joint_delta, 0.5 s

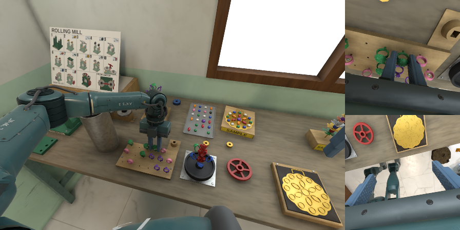R joints -26 123 34 117 -62 80 -138, 377 -299 286, 0 0 -100, 0 -100 0, 110. L joints 75 37 -93 83 -89 87 -133, 453 195 38, -28 -1 -96, 2 -100 0, 22. Torso joints 460. Base. Head 16 41. Camera 110 23 545, 72 20 -66, 27 -96 0

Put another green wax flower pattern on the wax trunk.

R500500500500500500499500 L545517513612479515666499
